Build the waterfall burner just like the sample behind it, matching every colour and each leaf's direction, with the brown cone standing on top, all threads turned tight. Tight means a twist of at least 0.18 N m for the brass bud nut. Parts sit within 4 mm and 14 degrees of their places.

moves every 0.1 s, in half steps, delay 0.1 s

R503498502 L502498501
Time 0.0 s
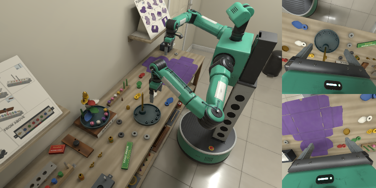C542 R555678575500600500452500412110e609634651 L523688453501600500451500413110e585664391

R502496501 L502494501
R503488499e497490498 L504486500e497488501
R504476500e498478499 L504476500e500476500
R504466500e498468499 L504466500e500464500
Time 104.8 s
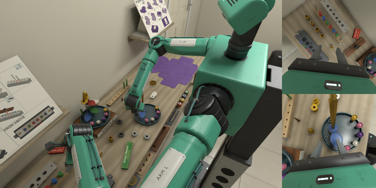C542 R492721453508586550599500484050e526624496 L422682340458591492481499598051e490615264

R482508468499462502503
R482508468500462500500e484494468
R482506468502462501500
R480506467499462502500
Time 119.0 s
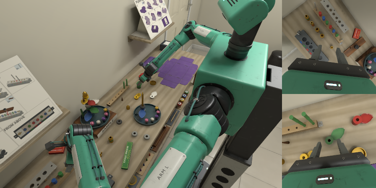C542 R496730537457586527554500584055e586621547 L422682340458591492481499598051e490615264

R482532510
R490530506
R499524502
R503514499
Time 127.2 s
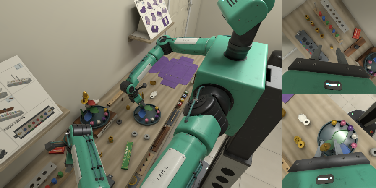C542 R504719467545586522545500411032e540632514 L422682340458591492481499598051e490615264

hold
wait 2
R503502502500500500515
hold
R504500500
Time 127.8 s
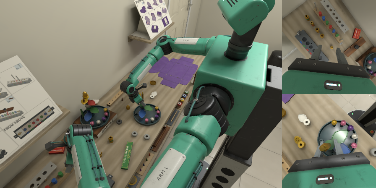C542 R504719467546586523545500411044e539632514 L422682340458591492481499598051e490616264

hold
R499492497
R493480496
R483462490499498502500
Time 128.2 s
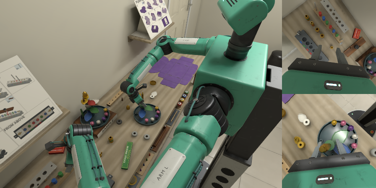C542 R504719467546586523545500411047e539632514 L422682340458591492481499598051e490615264

R473444482499494502500
R475452479500486500500e471472474
R486480476500474500500
R495502476500466500503
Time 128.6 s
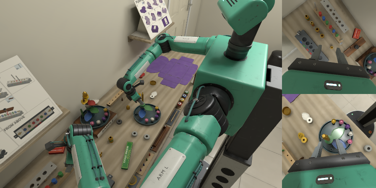C542 R498710464544586525549500413047e536627511 L422682340458591492481499598051e490615264

R501512478500464500500
R501512475500462500500
R500512477500462500500
R500512477500464500500
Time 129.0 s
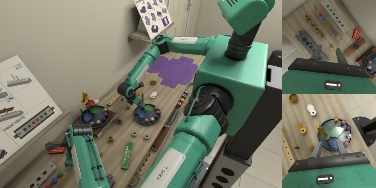C542 R497712458536586536571500430050e532626506 L422682340458591492481499598051e490615264

R499512474499464502500
R499512474499464502500e481492470
R498512476500464500500e482494471
R498510476500464500503
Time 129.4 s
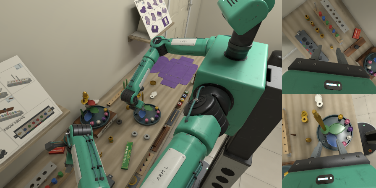C542 R497715453525586544588500452050e528626500 L422682340458591492481499598051e490615264

R499510474500464500500
R498510476499464502500
R497512473499464502500
R497512473500464500500
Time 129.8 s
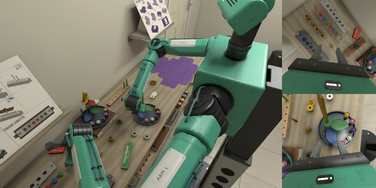C542 R496717447511586549598500478053e525626495 L422682340458591492481499598051e490615264

R497512473500464500500
R497510473499464502500e487494474
R498510471499464502503
R498510471500464500500
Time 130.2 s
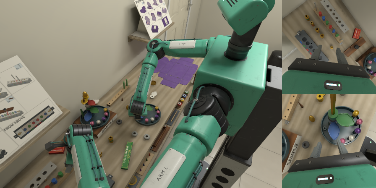C542 R495720441497586550600500505053e523626489 L422682340458591492481499598051e490615264

R500512472500462500500
R498512471500462500500
R497512473500464500500
R498512471499464502500e501516491
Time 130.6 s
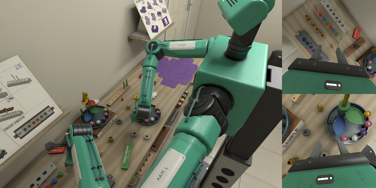C542 R494723434483586548594499534056e521625485 L422682340458591492481499598051e490616264

R498510471499464502500e510536503
R498512471500464500503e507530500
R498512471500464500500e503518495
R500512468500464500500e505522499
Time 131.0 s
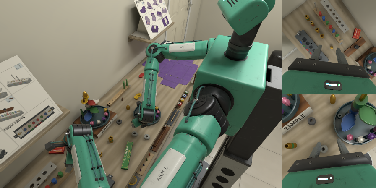C542 R493726428471586541582500558059e522630484 L422682340458591492481499598051e490615265

R500512468499464502500e510530503
R500510472499466502500e509524505
R501508478500472500500
R501506482500478500500
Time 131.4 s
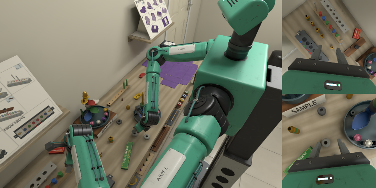C542 R492729421461586532563500578059e523635484 L422682340458591492481499598051e490615265

R499504486499484502500
R501502491500488500500
R503500495500492500500e504508505
R502500497e509520508
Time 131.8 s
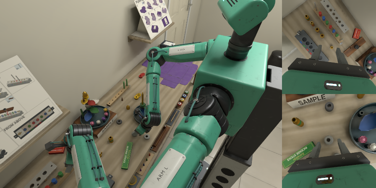C542 R492730418457586526552500585059e523635483 L422682340458591492481499598051e490615265

R503500499500498500500e511522509
Re508516507
hold
hold
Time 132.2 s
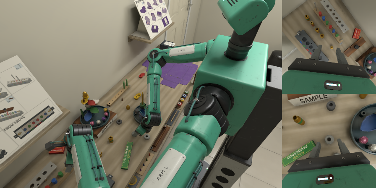C542 R492730417457586525550500587059e525638485 L422682340458591492481499598051e490615265

hold
hold
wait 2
R494508506
R488518509500500500495
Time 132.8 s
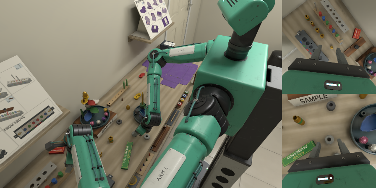C542 R492731417456586525550500587059e525639485 L422682340458591492481499598051e490616264

R484528511
R484532511
R492530509
R499524502
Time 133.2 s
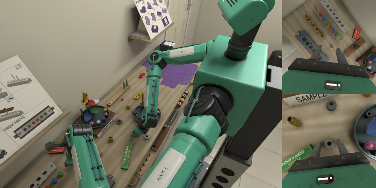C542 R488737419457586526550499587054e526641484 L422682340458591492481499598051e490616265

R503514499
hold
hold
R502498501499500502460
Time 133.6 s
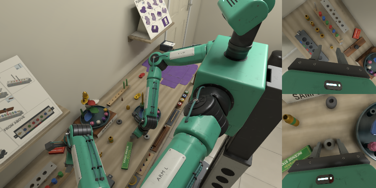C542 R488740419457586525550500587054e526644483 L422682340458591492481499598051e490616264

R502498501499500502460
R503498502500500500460
R503498502500500500490
R502498501500500500490
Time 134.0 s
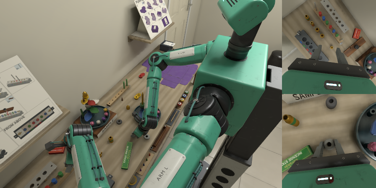C542 R488740419456586525550500587038e526644484 L422682340458591492481499598051e490616264

R503498499500500500490
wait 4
R502484501
R502468504
R509448517500502500500
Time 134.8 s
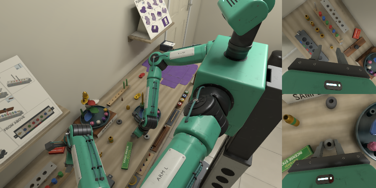C542 R488739419456586525550500587038e526643484 L422682340458591492481499598051e490616265

R519430530500504500500
R527424548500508500500e505446551
R534426561500510500500
R535426567500510500500
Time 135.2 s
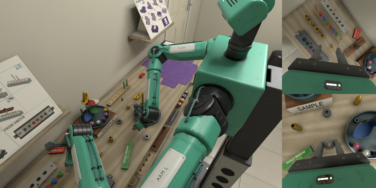C542 R491726426457586526553500585038e527634493 L422682340458591492481499598051e490615265

R537426568500510500500
R535426567500510500500
R536426565500510500500
R537426568502510501500
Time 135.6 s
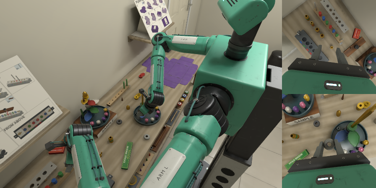C542 R498709440459587529559501581038e532622508 L422682340458591493481499598051e490615264

R536430565503510499500
R532438556501508498500
R527450546500506500500
R519462534500506500500e527466530
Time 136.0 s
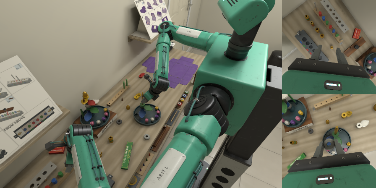C542 R506694454461586532564500577038e542610521 L422682340458591492481499598051e490615264

R514472524e519474518
R509480517500502500500e515482514
R509486512500502500500
R507492509
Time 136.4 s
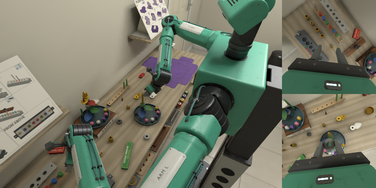C542 R508688460462587533566500575038e547605526 L422682340458591492481499598051e490615264

R504494505
hold
hold
hold
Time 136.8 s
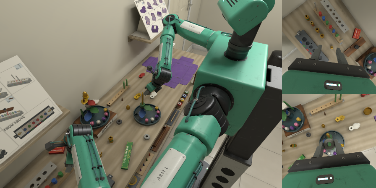C542 R509687461463587533566500575038e548604527 L422682340458591492481499598051e490616264

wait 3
R489500510
R476502521
R467504529
R466508531
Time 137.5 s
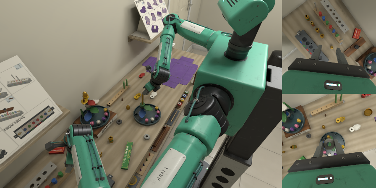C542 R506687463463587533566500575038e549603528 L422682340458591492481499598051e490616264

R478516522
R492524509
R500524500
R503520499
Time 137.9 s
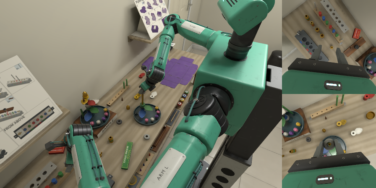C542 R501691468463587533567500575038e550605529 L422682340458591492481499598051e490616264

R504526500
R503536502
R503556502
R504572500
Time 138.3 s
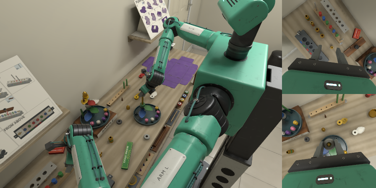C542 R501698468463587533567500575038e549609528 L422682340458591492481499598051e490616264

R503576502e489546484
R502568501
R503548502
R504528500
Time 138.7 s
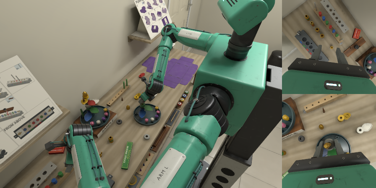C542 R500713467463587533567500575038e547619526 L422682340458591492481499598051e490615264

R504512500
hold
R502500501500500500500
hold
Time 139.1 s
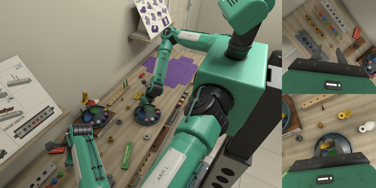C542 R501717467462586534566500575037e547622525 L422682340458591492481499598051e490615264

hold
R503500502500500500513
hold
hold
hold
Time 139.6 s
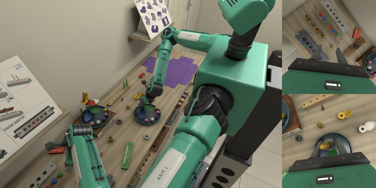C542 R501718468462586534566500575050e547622525 L422682340458591492481499598051e490616264

R505490496
R510478492
R522464490500502500500
R538450487500504500500
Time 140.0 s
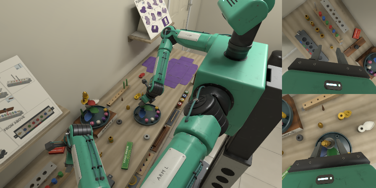C542 R502714466462586534567500575050e547621525 L422682340458591492481499598051e490615264

R557462501500506500505
R574496532500512500500
R572526563500516500504
R553536587500516500500e580518554
